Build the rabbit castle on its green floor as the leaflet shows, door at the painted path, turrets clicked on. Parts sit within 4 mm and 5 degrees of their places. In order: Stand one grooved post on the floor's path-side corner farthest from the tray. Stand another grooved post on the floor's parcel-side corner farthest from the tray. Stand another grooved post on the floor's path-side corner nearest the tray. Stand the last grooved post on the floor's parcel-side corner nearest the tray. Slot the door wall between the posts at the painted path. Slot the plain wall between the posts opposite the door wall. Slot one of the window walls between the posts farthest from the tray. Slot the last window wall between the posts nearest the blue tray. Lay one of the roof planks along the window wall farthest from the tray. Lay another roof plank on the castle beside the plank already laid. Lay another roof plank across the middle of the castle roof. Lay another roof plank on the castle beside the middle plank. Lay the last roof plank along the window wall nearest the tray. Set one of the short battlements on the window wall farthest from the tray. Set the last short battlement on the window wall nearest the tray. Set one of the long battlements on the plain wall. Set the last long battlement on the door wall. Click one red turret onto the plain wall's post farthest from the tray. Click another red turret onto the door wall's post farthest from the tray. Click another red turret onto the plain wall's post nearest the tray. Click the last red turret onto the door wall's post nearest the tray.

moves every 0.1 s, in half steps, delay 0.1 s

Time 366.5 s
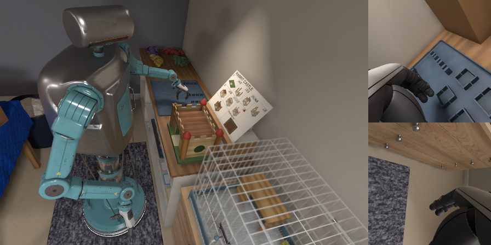C541 R459761343447583483573535441096t515488623i521606624m504606625e406673348 L529722582500600499403500475055t516488625i521418625m504418625e441654552

B500501500
B499507500
L498500501501502502500 B498517500
B498528500
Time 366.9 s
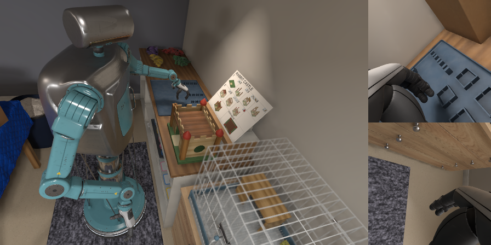C541 R459761344446583483573535441096t515488623i521606624m504606625e406673349 L529721583500600500403500475055t516488625i521418625m504418625e441654553

L501504506500500500500 B497537500
L502502503 B496545500
B495551500
B495557500
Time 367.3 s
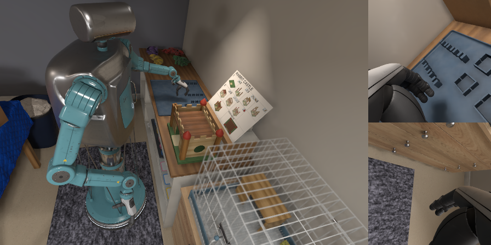C541 R458761360446583483573535441096t515488623i521606624m504606625e405673364 L528722599499600500403500476055t516488625i521418625m504418625e440654568

B495562500
B494565500
B494566500
B494565500
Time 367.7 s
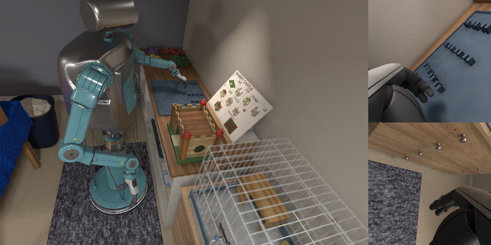C541 R456761387446583483573535441096t515488623i521606624m504606625e403673392 L526722626499600500403500476055t516488625i521418625m504418625e438654596

B494564500
B495561500
B495556500
B495550500
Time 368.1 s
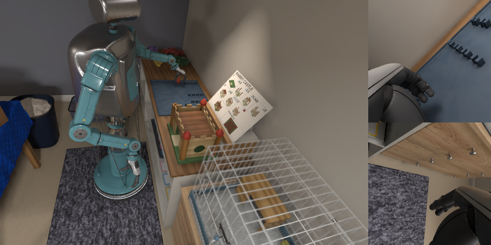C541 R454760416447583483573535441096t515488623i521606624m504606625e401673420 L524722655500600500403500476055t516488625i521418625m504418625e436654625

B496543500
B497535500
B498526500
B499517500
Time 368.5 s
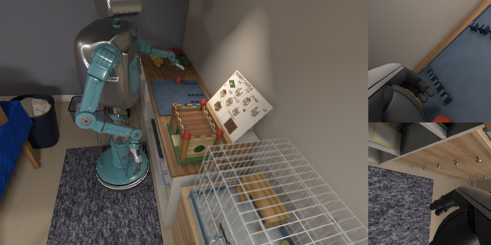C541 R452760436447583483573535441096t515488623i521606624m504606625e400673440 L522722675500600500403500476055t516488625i521418625m504418625e435654644

hold
hold
hold
hold
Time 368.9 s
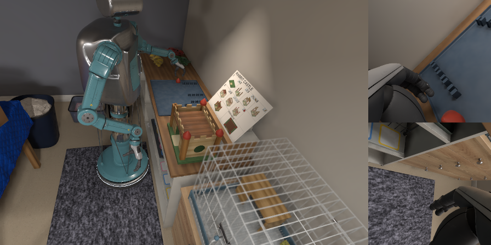C541 R452760440447583483573535441096t515488623i521606624m504606625e400673445 L522722679500600500403500476055t516488625i521418625m504418625e435654649

hold
L499504506
L497504507
L498504508
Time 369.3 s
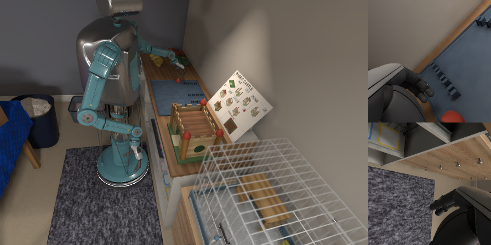C541 R452760440447583483573535441096t515488623i521606624m504606625e400673444 L522722679500600500403500476055t516488625i521418625m504418625e435654649

L497506511
L497506511500498500500
L498506508
hold
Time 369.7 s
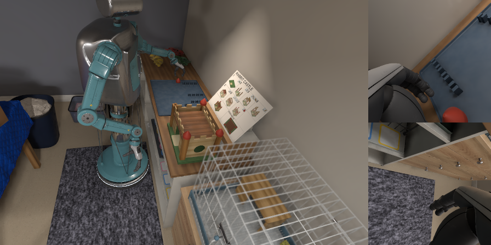C541 R452761440447583483573535441096t515488623i521606624m504606625e400673444 L521723681500600500403500475055t516488625i521418625m504418625e436654648

hold
hold
L501506497
L502512496
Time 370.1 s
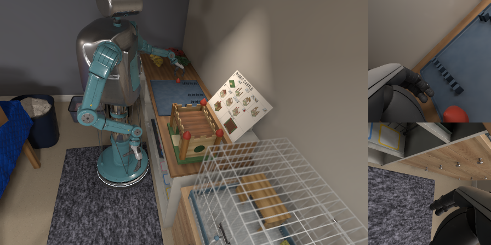C541 R452761440447583483573535441096t515488623i521606624m504606625e400673444 L521724682500600500403500475055t516488625i521418625m504418625e436654648

L501522494499500498500
L501532494
L500538496
L502538499
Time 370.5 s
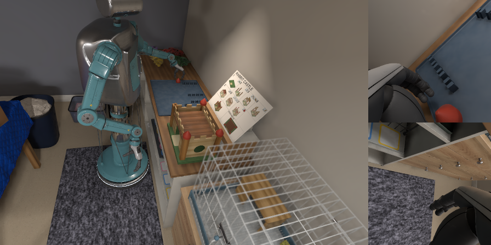C541 R452761440447583483573535441096t515488623i521606624m504606625e400673444 L522729681500600500403500475055t516488625i521418625m504418625e438656646

L500538500
L500534500
L500526500
L500516500
